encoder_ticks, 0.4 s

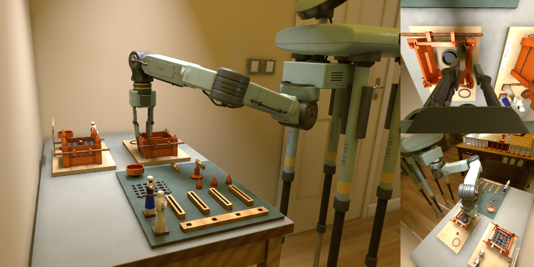R joints -20 106 83 87 74 97 22, 721 -234 104, 0 0 -100, 100 -2 0, 30. Torso joints 591. Base. Camera 1008 834 383, -42 -87 -25, -90 43 3
1818,3255,2993,3039,2891,3156,2299,30,591,0,0,2048

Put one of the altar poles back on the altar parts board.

1810,3247,2998,3063,2896,3144,2286,30,591,0,0,2048
